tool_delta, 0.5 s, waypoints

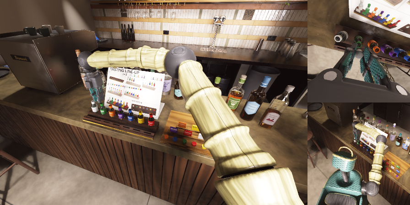R -338 455 669, 1 100 -2, 95 -2 -32, 21. Base. Head -16 36. Camera 616, 0 59 81, 100 0 0

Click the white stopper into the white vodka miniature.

R513429505501501500492 B500500500
